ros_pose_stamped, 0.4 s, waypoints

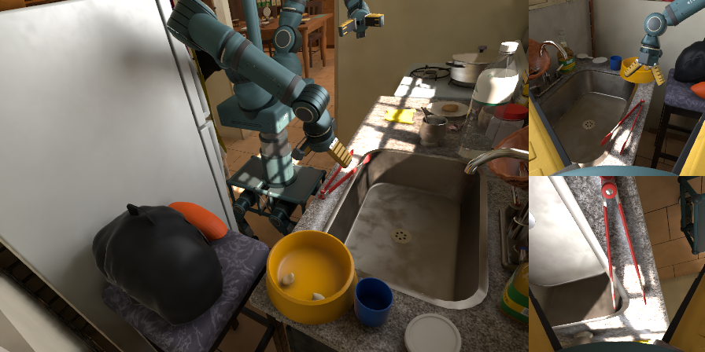R 460 -396 965, 5 30 -95, -99 17 0, 87. L 415 55 1209, 32 -94 -8, -94 -31 -14, 87. Camera 705 -1010 1405, -49 64 -59, 85 51 -15
right_pose: {position: {x: 0.4604, y: -0.3964, z: 0.9646}, orientation: {x: -0.637, y: 0.754, z: 0.100, w: 0.120}}
right_gripper: {position: 0.0870}
left_pose: {position: {x: 0.4151, y: 0.0551, z: 1.2092}, orientation: {x: 0.565, y: -0.467, z: 0.578, w: 0.358}}
left_gripper: {position: 0.0870}

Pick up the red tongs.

right_pose: {position: {x: 0.4656, y: -0.3689, z: 0.9147}, orientation: {x: -0.634, y: 0.753, z: 0.113, w: 0.136}}
right_gripper: {position: 0.0606}
left_pose: {position: {x: 0.4152, y: 0.0550, z: 1.2091}, orientation: {x: 0.565, y: -0.468, z: 0.578, w: 0.358}}
left_gripper: {position: 0.0872}
